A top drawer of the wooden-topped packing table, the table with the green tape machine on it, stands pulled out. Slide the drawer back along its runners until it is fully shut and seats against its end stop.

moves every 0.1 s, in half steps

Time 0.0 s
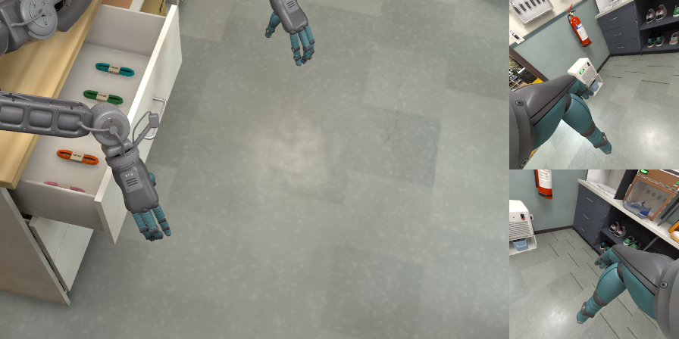C560 R466830416520597510529504404096t515488623i521606624m504606625r487607622e364748430 L533839532496599489435506575096t515512623i521394624m504394625r487393622e480840621

hold
B501500499
B503500496
B505500491
B508500486
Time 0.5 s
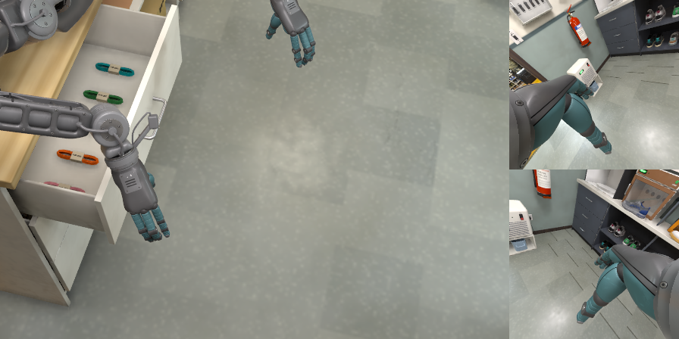C560 R465830416520597510528504404096t515488623i521606624m504606625r487607622e364748430 L534839531496599489435506576096t515512623i521394624m504394625r487393622e481840620

B511500481
B514500477
B517501472
B521502468
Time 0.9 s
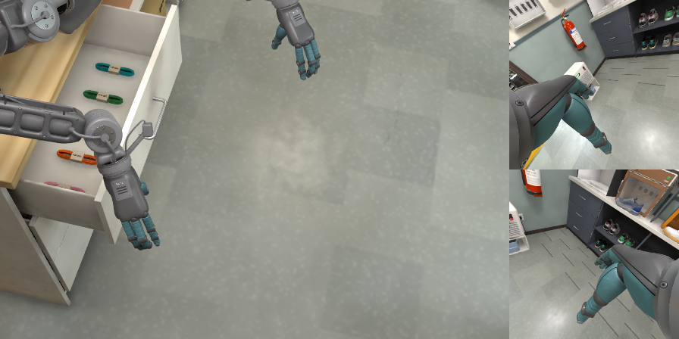C560 R462830411521597509522504403096t515488623i521606624m504606625r487607622e361748432 L537839522495599489440506579096t515512623i521394624m504394625r487393622e490840614

B524502464
B528502460
B531504456
B535506452
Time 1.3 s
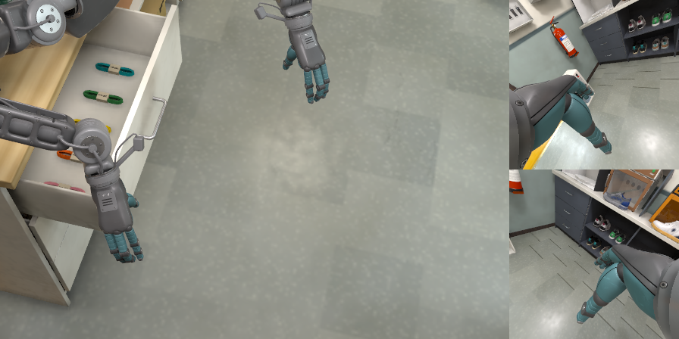C560 R454830403521597506510504401096t515488623i521606624m504606625r487607622e357748435 L543839504494599490450506586096t515512623i521394624m504394625r487393622e507840601

B538507448
B542509444
B545512441
B549516439
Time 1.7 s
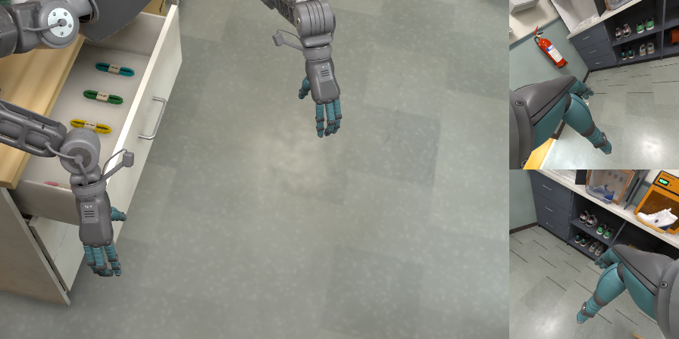C560 R447830395522597503494504400096t515488623i521606624m504606625r487607622e356748442 L550839481492599491464506593096t515512623i521394624m504394625r487393622e530840583

B552519436
B555522433
B557526430
B558531428
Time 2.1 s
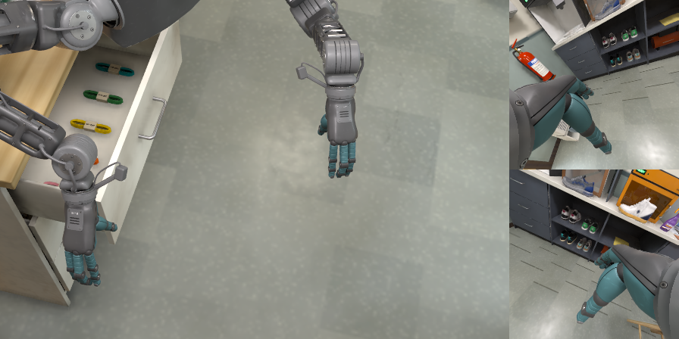C560 R440830390522597498475504403096t515488623i521606624m504606625r487607622e360748454 L558839454491599493483506598096t515512623i521394624m504394625r487393622e557840559

B559536426
B560540425
B560545424
B558550422
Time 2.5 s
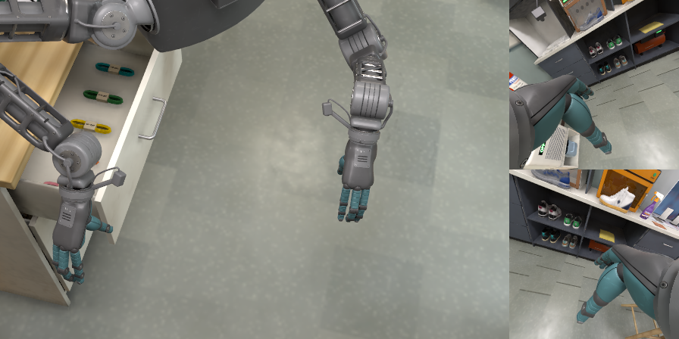C560 R436830391521597493455504411096t515488623i521606624m504606625r487607622e371748471 L564839428489599495504506600096t515512623i521394624m504394625r487393622e586840530

B556554421
B554557421
B551560421
B548563421
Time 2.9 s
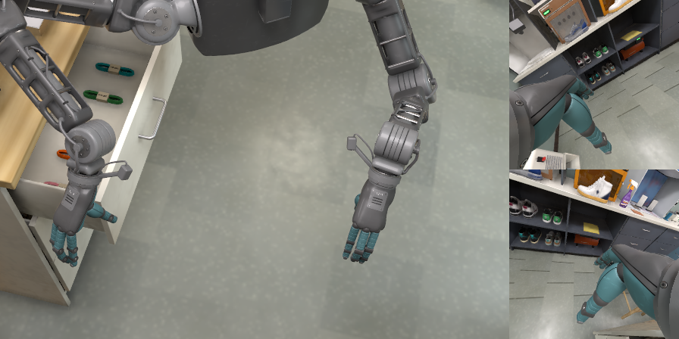C560 R435830398520597489438504421096t515488623i521606624m504606625r487607622e390748492 L568839409489599497524506597096t515512623i521394624m504394625r487393622e613840501

B544565421
B539567422
B534568422
B529568423
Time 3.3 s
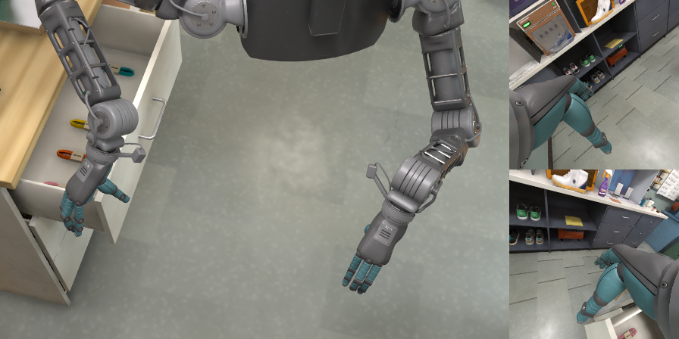C560 R438830415516597485420504440096t515488623i521606624m504606625r487607622e416748514 L571839392488599500548506588096t515512623i521394624m504394625r487393622e635840473

B525566425
B521564427
B516563429
B511560431
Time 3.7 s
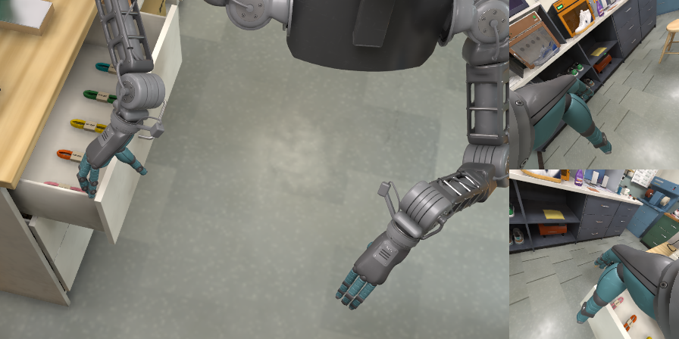C560 R444830431513597482411504455096t515488623i521606624m504606625r487607622e444748537 L570839384488599502563506577096t515512623i521394624m504394625r487393622e650840450

B508557433
B505553436
B503550439
B500546442
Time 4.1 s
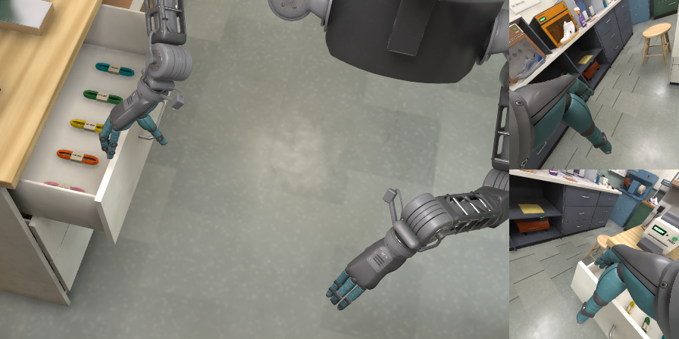C560 R454830456509597480403504475096t515488623i521606624m504606625r487607622e472748556 L566839383489599505578506562096t515512623i521394624m504394625r487393622e658840433

B498541445
B497537449
B496533453
B495530456
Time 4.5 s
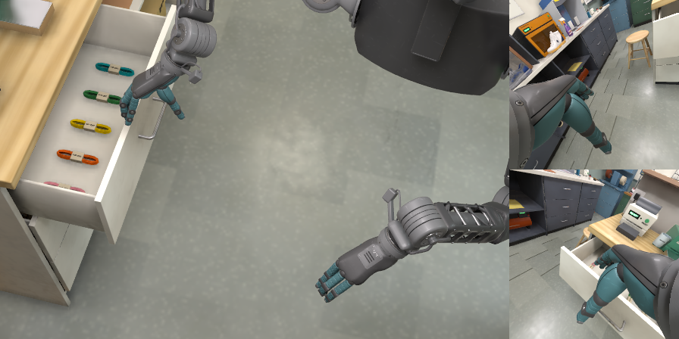C560 R462830475506597478401504490096t515488623i521606624m504606625r487607622e495748572 L562839386490599506587506550096t515512623i521394624m504394625r487393622e660840422

B495526460
B495522465
B495519469
B496516473
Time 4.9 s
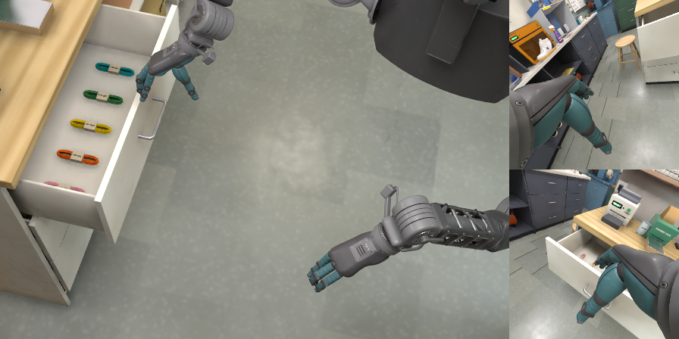C560 R469830489504597478400504501096t515488623i521606624m504606625r487607622e511748582 L559839390491599507591506540096t515512623i521394624m504394625r487393622e660840415

B496513478
B496509483
B497507487
B499504491
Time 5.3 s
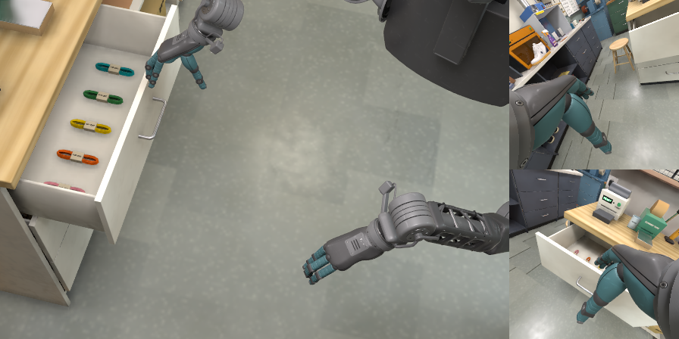C560 R472830497502597478400504506096t515488623i521606624m504606625r487607622e520748587 L557839393491599508593506535096t515512623i521394624m504394625r487393622e660840413

hold
hold
hold
hold
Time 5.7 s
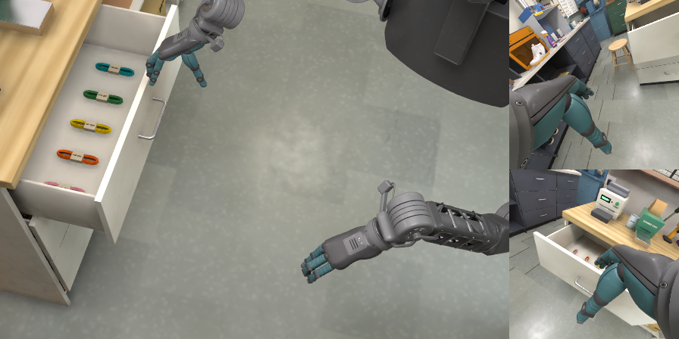C560 R472830498502597478400504507096t515488623i521606624m504606625r487607622e521748588 L557839393491599508594506535096t515512623i521394624m504394625r487393622e659840412

R499510498499502504500
R497522499499506511500
R499538498498510520500
R499548496498512526500
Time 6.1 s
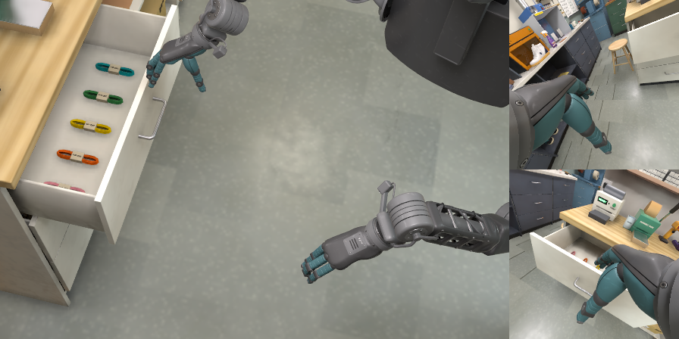C560 R472833497497597478400499510096t515488623i521606624m504606625r487607622e518751586 L557839393491599508594506535096t515512623i521394624m504394625r487393622e659840412

R500556494498514530500
R499562492496516533500
R499564492497518535500
R499566492497518535500
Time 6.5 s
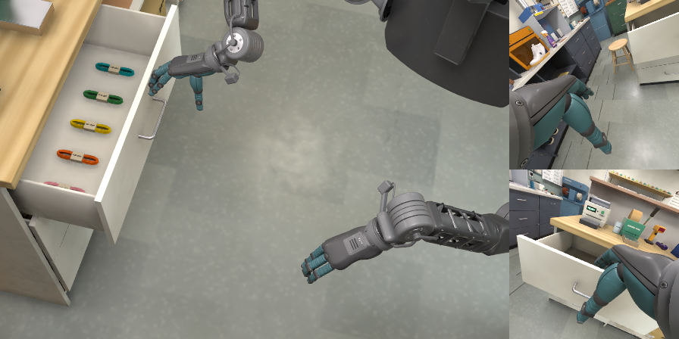C560 R471847496470593478406475522096t515488623i521606624m504606625r487607622e508765581 L557839393491599508594506535096t515512623i521394624m504394625r487393622e659840412

R497566492497518535500
R497566492497516535500
R496566493497516535500
R494564494497518535500
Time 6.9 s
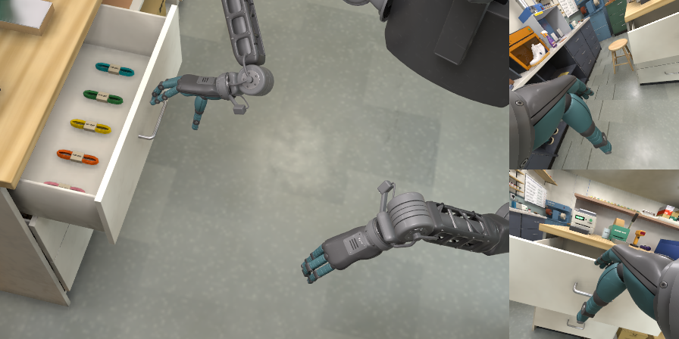C560 R469860495446582481418454533096t515488623i521606624m504606625r487607622e502788573 L557839393491599508594506535096t515512623i521394624m504394625r487393622e659840412

R490558495498516530500
R490552497499514528500
R489540499499510522500
R493532498498508518500
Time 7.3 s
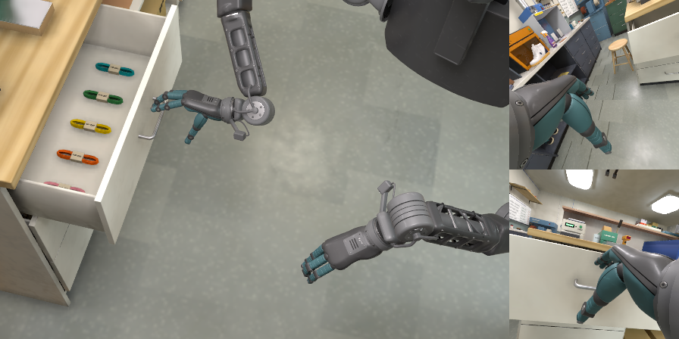C560 R466870494429569486432439541096t515488623i521606624m504606625r487607622e502807566 L557839393491599508594506535096t515512623i521394624m504394625r487393622e659840412

R493522498498506513500
R497516499
R497506499501502502500
hold
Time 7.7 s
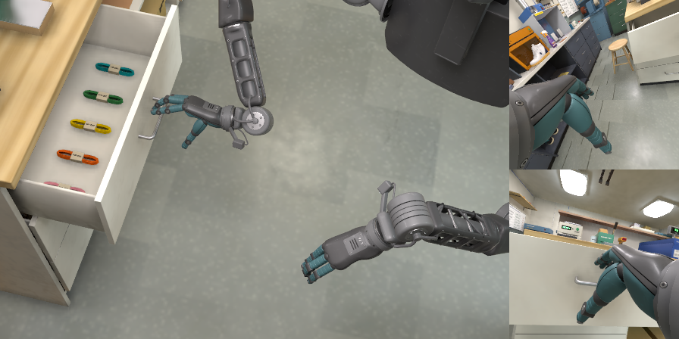C560 R465873494425565488437435544096t515488623i521606624m504606625r487607622e504812564 L557839393491599508594506535096t515512623i521394624m504394625r487393622e659840412

hold
hold
R494500502
R484500503
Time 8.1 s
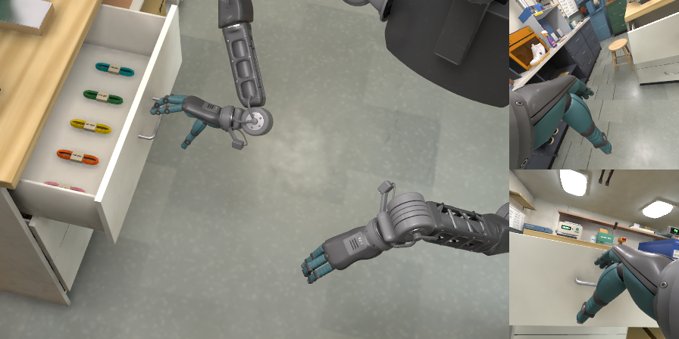C560 R465873494425565488437435544096t515488623i521606624m504606625r487607622e504812564 L557839393491599508594506535096t515512623i521394624m504394625r487393622e659840412

R479500505
R477500506
R475500506
R471500508
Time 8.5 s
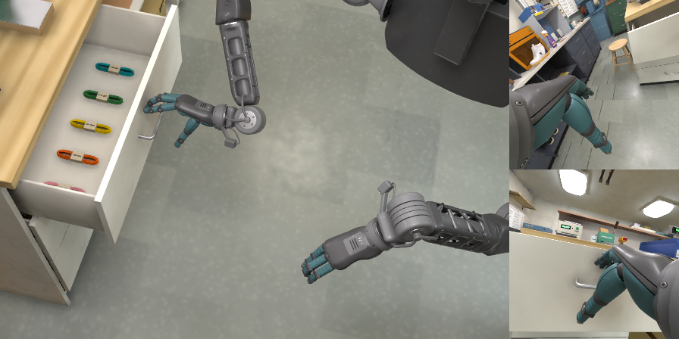C560 R460873495425565488437435544096t515488623i521606624m504606625r487607622e503810564 L557839393491599508594506535096t515512623i521394624m504394625r487393622e659840412

R465498508
R453500510
R441498514m500502500
R434498516
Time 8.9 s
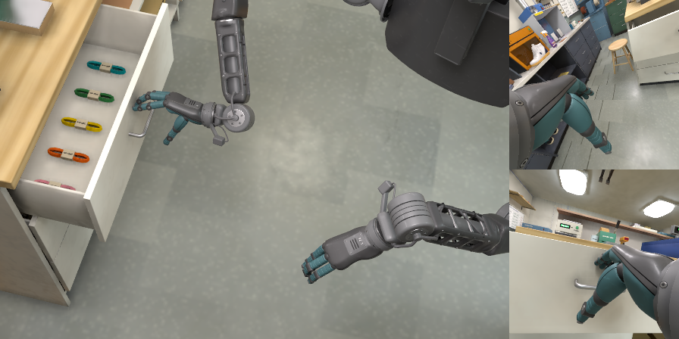C560 R452873496424564488438435544096t515488623i521605624m504605625r487607622e503808565 L557839393491599508594506535096t515512623i521394624m504394625r487393622e659840412

R424498518
R414498521m500503500
R410498520i500501500
R410498522m500504500
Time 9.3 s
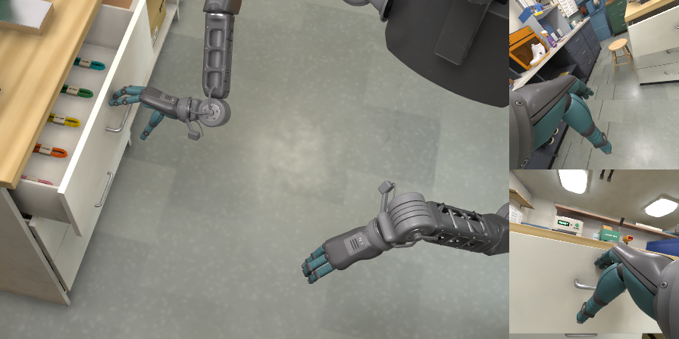C560 R437873500424564488438435544096t515488623i521605624m504605626r487607622e502806566 L557839393491599508594506535096t515512623i521394624m504394625r487393622e659840412

R410498522i500502499
R412498521i500502499
R418500519i500502499m500505499e494498489
R425500517i500502499
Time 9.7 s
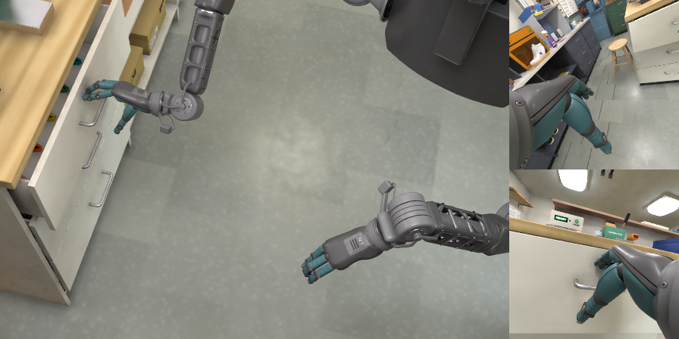C560 R420873504424564488438435544096t515488623i521603625m504605626r487607622e501806564 L557839393491599508594506535096t515512623i521394624m504394625r487393622e659840412

R436498516m499506499
R448498514
R460498512
R469498508
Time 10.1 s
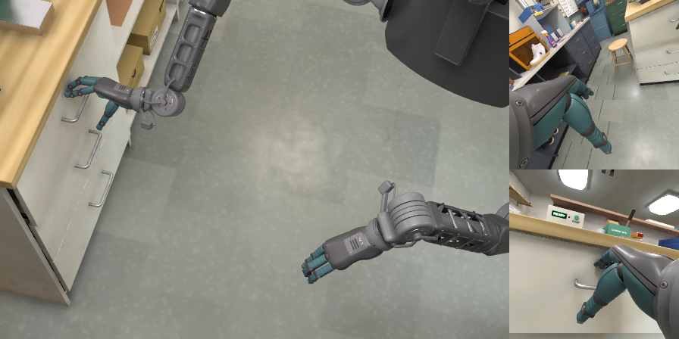C560 R410873506425565488438435544096t515488623i521601626m504605625r487607622e501807563 L557839393491599508594506535096t515512623i521394624m504394625r487393622e659840412

R477498506m499507499
R480498505
R483498506
R481498506m499508499
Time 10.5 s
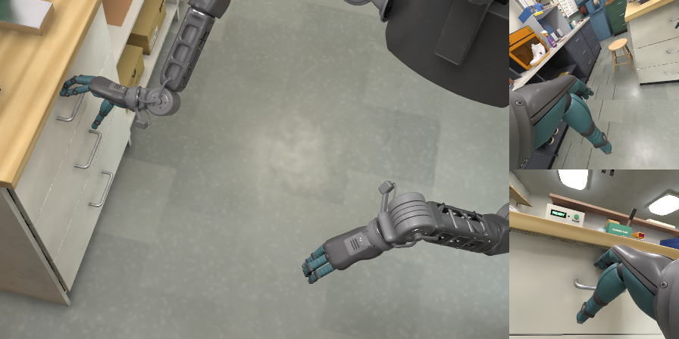C560 R407873507424564488438435544096t515488623i521601626m504604625r487607622e501807562 L557839393491599508594506535096t515512623i521394624m504394625r487393622e659840412

R477500506
R475500506m499510500
R473500507i500505498m499511499
R469498508i500506498r500502500
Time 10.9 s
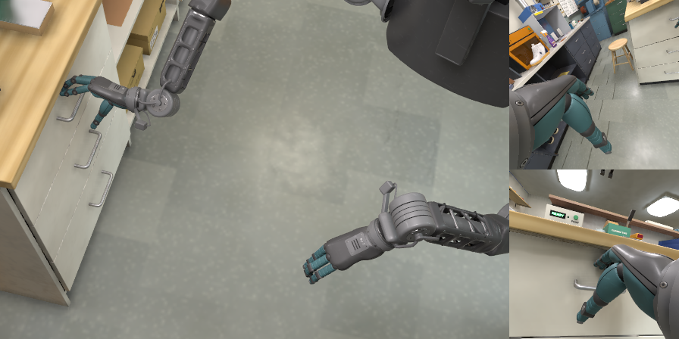C560 R407873507423563489440434544096t515488623i521601626m504603625r488605622e501808561 L558839393491599508594506535096t515512623i521394624m504394625r487393622e659840412

R465498510i500507498m499512499
R463498510i501508497m499513499
R461496511i501508497m498513499
Rr500502499
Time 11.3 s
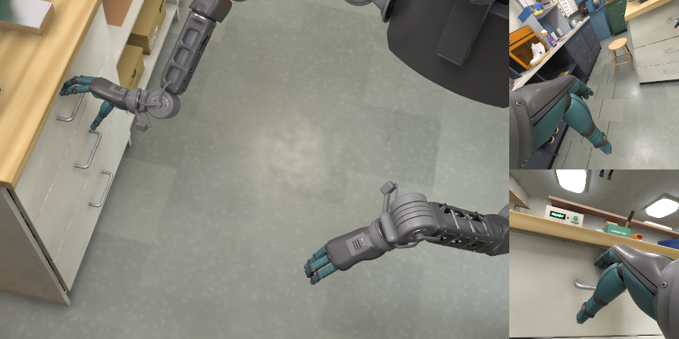C560 R407874507422562489441433544096t515488623i521603625m504604625r488607622e501809560 L558839393491599508594505535096t515512623i521394624m504394625r487393622e659840412

Ri501508497m498514499
hold
Ri501509497m498515499
R473494509
R487494506i501510496m498516498
